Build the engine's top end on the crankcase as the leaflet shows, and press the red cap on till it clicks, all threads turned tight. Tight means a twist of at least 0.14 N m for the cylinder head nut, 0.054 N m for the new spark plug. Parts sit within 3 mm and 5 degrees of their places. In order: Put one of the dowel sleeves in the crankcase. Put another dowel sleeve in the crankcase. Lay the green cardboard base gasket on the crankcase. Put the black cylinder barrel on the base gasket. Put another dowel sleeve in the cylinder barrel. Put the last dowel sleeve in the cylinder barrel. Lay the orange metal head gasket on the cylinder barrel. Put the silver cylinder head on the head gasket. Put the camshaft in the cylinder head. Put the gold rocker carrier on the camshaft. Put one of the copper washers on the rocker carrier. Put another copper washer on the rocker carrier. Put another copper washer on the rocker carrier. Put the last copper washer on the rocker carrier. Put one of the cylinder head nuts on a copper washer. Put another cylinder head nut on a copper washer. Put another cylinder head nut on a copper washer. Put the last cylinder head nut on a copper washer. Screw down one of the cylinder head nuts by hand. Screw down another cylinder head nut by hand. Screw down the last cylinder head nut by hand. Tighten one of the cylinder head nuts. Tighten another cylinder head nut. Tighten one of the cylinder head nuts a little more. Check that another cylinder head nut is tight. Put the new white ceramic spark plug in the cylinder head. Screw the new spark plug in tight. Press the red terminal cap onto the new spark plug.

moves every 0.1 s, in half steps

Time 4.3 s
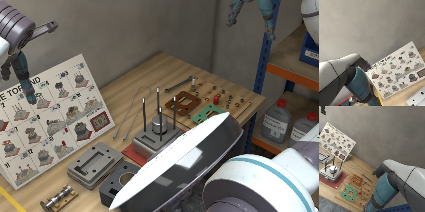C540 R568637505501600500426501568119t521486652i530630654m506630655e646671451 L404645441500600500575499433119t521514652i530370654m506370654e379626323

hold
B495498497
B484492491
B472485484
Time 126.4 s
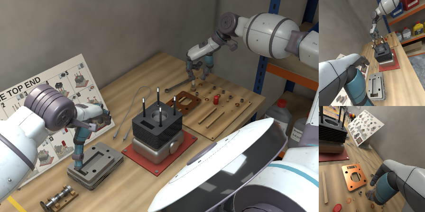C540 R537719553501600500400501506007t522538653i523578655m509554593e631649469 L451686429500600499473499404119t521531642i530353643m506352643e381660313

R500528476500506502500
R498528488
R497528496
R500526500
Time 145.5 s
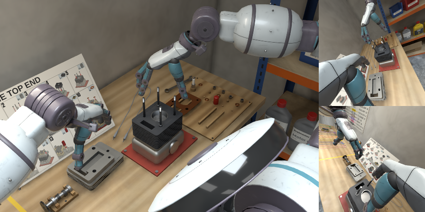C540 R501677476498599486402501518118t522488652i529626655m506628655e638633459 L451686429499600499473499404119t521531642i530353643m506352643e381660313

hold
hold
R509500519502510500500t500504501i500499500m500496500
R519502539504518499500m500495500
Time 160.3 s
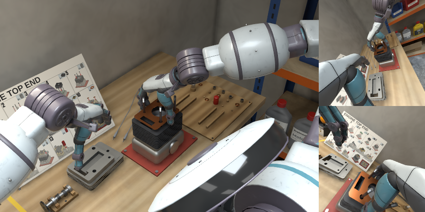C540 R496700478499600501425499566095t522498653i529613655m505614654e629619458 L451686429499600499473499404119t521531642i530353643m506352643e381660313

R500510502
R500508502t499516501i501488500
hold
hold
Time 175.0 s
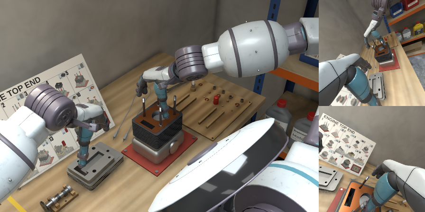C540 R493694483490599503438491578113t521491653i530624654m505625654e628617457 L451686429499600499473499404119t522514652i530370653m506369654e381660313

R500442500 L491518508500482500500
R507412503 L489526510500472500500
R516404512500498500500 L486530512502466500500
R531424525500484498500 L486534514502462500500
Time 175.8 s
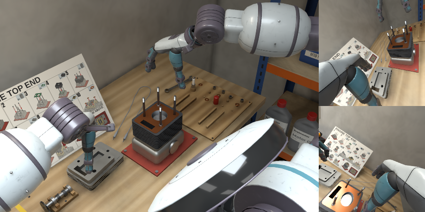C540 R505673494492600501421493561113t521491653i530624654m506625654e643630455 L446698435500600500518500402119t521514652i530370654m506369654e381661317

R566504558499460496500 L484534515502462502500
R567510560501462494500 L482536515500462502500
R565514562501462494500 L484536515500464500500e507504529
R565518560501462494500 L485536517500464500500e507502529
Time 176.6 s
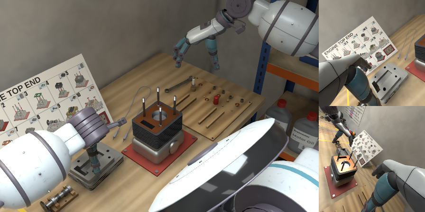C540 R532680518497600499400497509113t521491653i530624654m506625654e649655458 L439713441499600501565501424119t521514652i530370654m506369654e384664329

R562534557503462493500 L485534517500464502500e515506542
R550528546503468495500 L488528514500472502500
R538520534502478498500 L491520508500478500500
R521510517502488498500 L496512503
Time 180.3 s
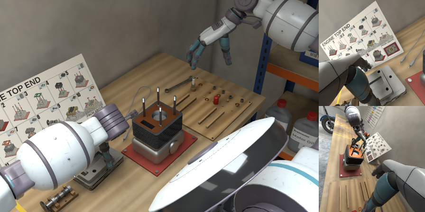C540 R544686529500600500401500485113t521491653i530624654m506625654e646653460 L443725454497600500581502441119t521514652i530370654m506369654e392669348

L500534502e503518506
L500530500e500516500
L500520500e500512500
Le500504500
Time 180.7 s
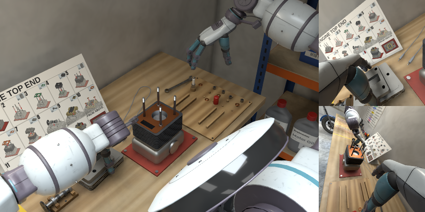C540 R544686529500600500401500485113t521491653i530624654m506625654e646653460 L443731454497600500581502441119t521514652i530370654m506369654e392672349

hold
hold
L500500500
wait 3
Lt500494501i500504501m500502500
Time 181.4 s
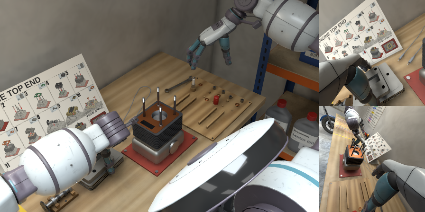C540 R544686529500600500401500485113t521491653i530624654m506625654e646653460 L443731454497600500581502441119t521514652i530370654m506369654e392672349

Lt500490501i500507501m500505500
Lt500491501i500507501
Lt500493500i500505500m500505500
Lt500494500i500505500m500505500
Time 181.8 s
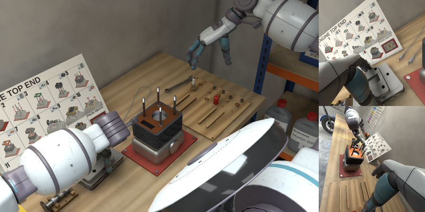C540 R544686529500600500401500485113t521491653i530624654m506625654e646653460 L443731454497600500581502441106t522504653i530379655m506375654e392672349

Lt500499500i500504500m500505500
Li500505500m500505500
Li499500500m499505500
Li500499500m499505500
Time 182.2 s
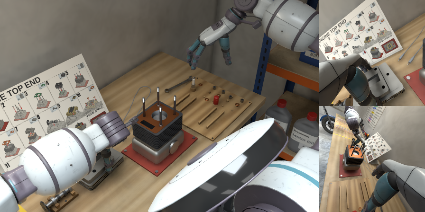C540 R544686529500600500401500485113t521491653i530624654m506625654e646653460 L443731454497600500581502441102t522504653i530382655m506382654e392672349

Lm500505500
Lt500497500m500501500
Lt500491501i500505500m500502500
Lt500490501
Lt500492501m500503500
L500502500500498500500t500491501i500505501m500504500
Lt500490501i500506501
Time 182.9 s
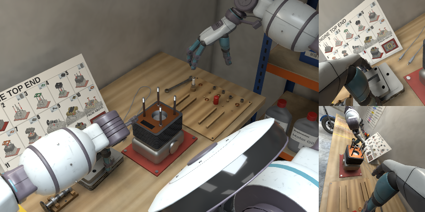C540 R544686529500600500401500485113t521491653i530624654m506625654e646653460 L443731454498600500581502442097t521500653i530383654m506382654e392672349

Lt500489501i500507501m500505500
hold
Lt501488501i500508501m500506500
hold
Lt501486501i499509501m500506500
hold
Lt501485501i499510501m500507500
Rt500499500i499501500m500494500 Lt501484501i500511501
Rt500498500i496503500m500468494 Lt501483501
Rt500496499i493504499m501440470 Lt501482501i500512501m500508500
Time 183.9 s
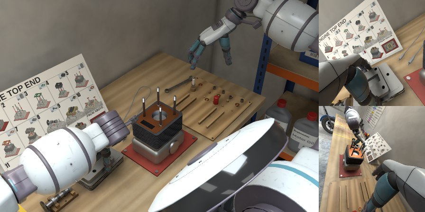C540 R544686529500600500401500485105t521490653i528627654m505603651e646653460 L443731454498600500581501442095t521499653i530383655m506383654e392672349

Rt500496499i493503499m503442449 Lt501481501i499513501
Rt500496499m504465448 Lt501480501
hold
Lt501478500i500515501m500509500
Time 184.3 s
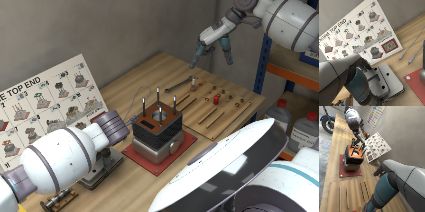C540 R544686529500600500401500485085t521486652i522628653m509555595e646653460 L443731454498600500581501442095t521498654i530383655m506383654e392672349

Rm500499497
Rt500501500i499498500 L500502500t501476500i500516501m500510500
Rt500505501i499495501 L500498500
Rt500508502i500493501 L500490500t501474500i499518501m500511500
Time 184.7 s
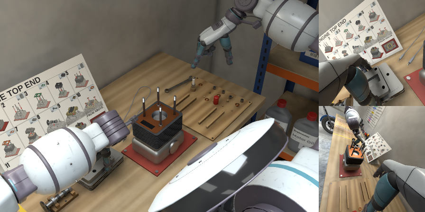C540 R544686529500600500401500485078t522489652i521620656m509554593e646653460 L443731454498600499581501442095t521498653i530384655m506383654e392672349

Rt500510501i500494500 L500476500
Rt500511501i500494499 L502456500t502472500i499519501
Rt500511500 L508428501t501471500e502460502
Rt500510500 L514402502t501469499i500519501m500511499e507446507
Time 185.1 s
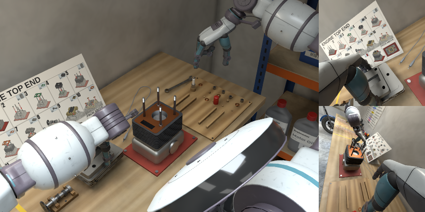C540 R544686529500600500401500485060t522503654i522611656m509554593e646653460 L444722454498600500581502442094t522498654i530384655m506384655e392669349

Rt500510499i500498498 L525390506500502500500e512444514
Rt500509498i500494499 L534388509t501468499i500521501e517440519
Rt500509492i500491496 L538392510500502500500t501467498m501512499e522442525
Rt502510485i501490490 L538388510e526430524
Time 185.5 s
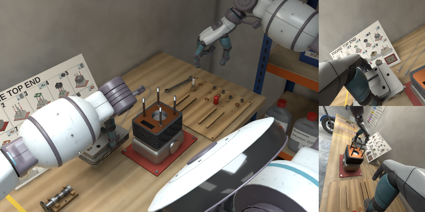C540 R544686529500600500401500485043t522516649i522603652m509554593e646653460 L450701456498600500581502441094t522498654i530384655m506384655e396658353

Rt502510482i502490486 L538388510500502500500e531408517
Rt502507487i503491484 L542390509e535400513
Rt501507494i502491490 L548392510500502502500e540418522
Rt500506499i501491496 L557400513500504500500e543434527
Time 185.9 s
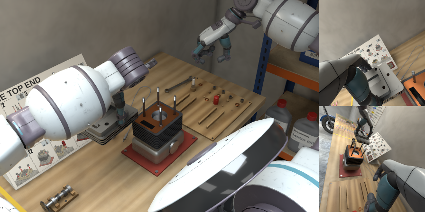C540 R544686529500600500401500485026t524526633i525590635m509554593e646653460 L459680458497600500580502440094t522498653i530384655m506384655e403640357

Rt500506500 L564406518500504500500e552414522
Rt500507500i501495500 L570414521500504500500e561412524
Rt500496500i500499499m500500499 L585442522500504502500e563442540
Rt500499499i501495499m500500497 L593478523500504500500e559476551
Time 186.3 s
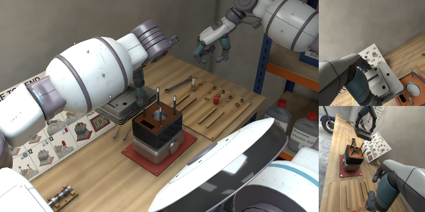C540 R544686529500600500401500485020t524529634i525584635m509554593e646653460 L475667463497600500578502437094t522498653i530384655m506384655e414626364

Rt500499500i500498500m500500499 L581506523500504500500e548492547
Rt500504500m500500501 L560510518e534500535
Rt500504500 L532506507e519500519
Rt500502499i500498499m500500501 Le505500505
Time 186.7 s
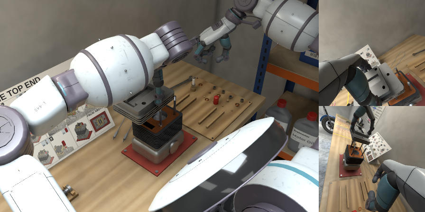C540 R544686529500600500401500485016t524532633i526582635m509554593e646653460 L485670467497600499577502436094t522498653i530384655m506384655e422625372

Rt500504498i501495498m500500497
Rt500501500i500501500m499500500
Rt500501501i500502501m500500501 L500492500500502500500
Rt500500501
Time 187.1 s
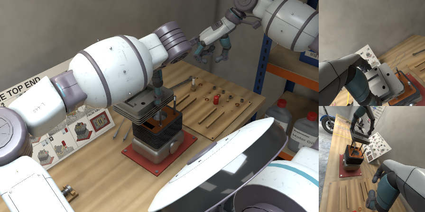C540 R544686529500600500401500485014t524534633i526582635m508554593e646653460 L485670467498600500577502436094t522498653i530384655m506384655e422626372

hold
R502498498
hold
hold
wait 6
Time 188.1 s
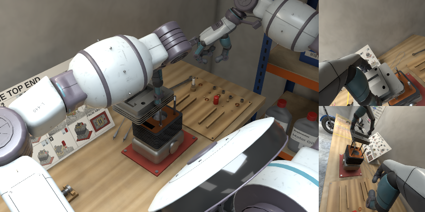C540 R544686529500600500401500485013t524534633i526582635m509554593e647653460 L485670467498600500577502436094t522498653i530384655m506384655e422626372

L517492515
L534492531502500500500e535496529
R502500500 L545492541502500498500e544492533
L543492541e547478525
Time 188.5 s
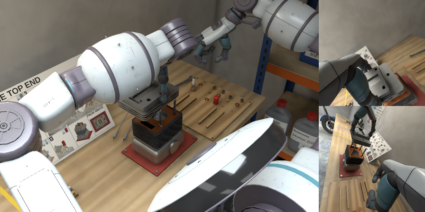C540 R544686529500600500401500485013t524534633i526582635m509554593e646653460 L490670472498600500577501436094t521498653i530384655m506384655e427626376

L536494537502500500500e547466516
L527496528e539474514
L519498519e524490512
L514500514e514500510
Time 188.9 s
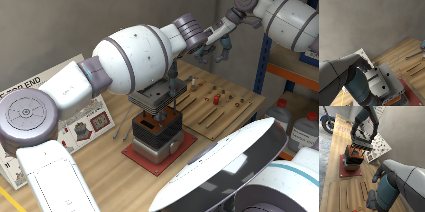C540 R544686529500600500401500485013t524534633i526582635m509554593e646653460 L496671479498600500577502436094t521498653i530384655m506384655e435621380

L507500507e507500505
Le502498500
Lt502466498m499512499
L502490498
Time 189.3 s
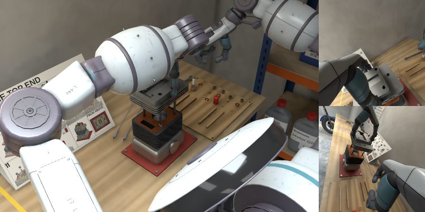C540 R544686529500600500401500485013t524534633i526582635m509554593e646653460 L497672480498600501577502436094t521498653i530384655m506384655e436622381

hold
hold
L500494498
L500496498
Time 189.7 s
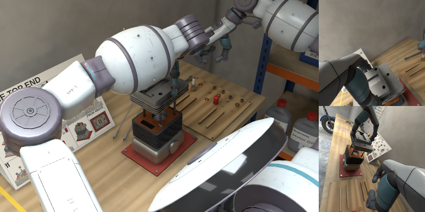C540 R544686529500600500401500485013t524534633i526582635m509554593e646653460 L497672480498600501577502436094t522498653i530384655m505384655e436622381

L500498498
L500500498
L502502498
L500502498
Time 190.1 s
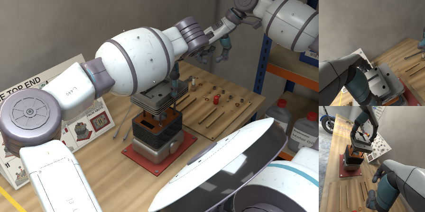C540 R544686529500600500401500485013t524534633i526582635m509554593e646653460 L497673480498600501577502436094t522498653i530384655m505384655e436623381

L500502498
hold
hold
R502498498 Lt500466498m501512499
hold
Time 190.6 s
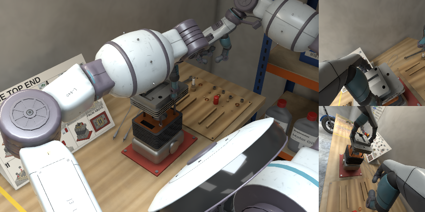C540 R544686529500600500401500485013t524534633i526582635m509554593e646653460 L497675480498600501577502436094t522498653i530384655m506384655e435624382

hold
hold
hold
L501490496
hold
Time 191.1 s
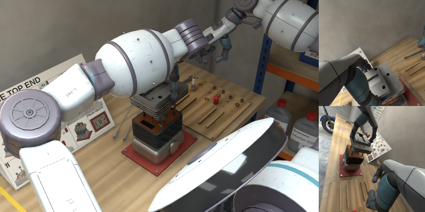C540 R544686529500600500401500485013t524534633i526582635m509554593e647653460 L497675480498600501577502436094t522498653i530384655m506384655e435623381

hold
hold
L500510498e498502500
L500530498e494512503
L500542498e495516505
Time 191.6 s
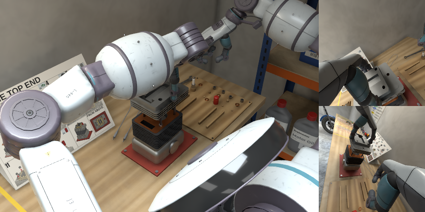C540 R544686529500600500401500485013t524534633i526582635m509554593e647653460 L497678480498600501577502436094t522498653i531384655m506384654e435625382

L502542498e495520507
L502542498e495520507
L502538498e495520507
L501520496e496510503
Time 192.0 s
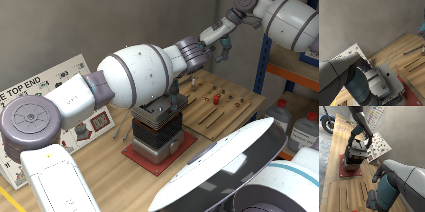C540 R544686529500600500401500485013t524534633i526582635m509554593e647653460 L497688480498600501577502436094t521498653i530384655m506383654e434629383

L500502498e500500500
L500492498e500496498
Le500500500
Le500500500
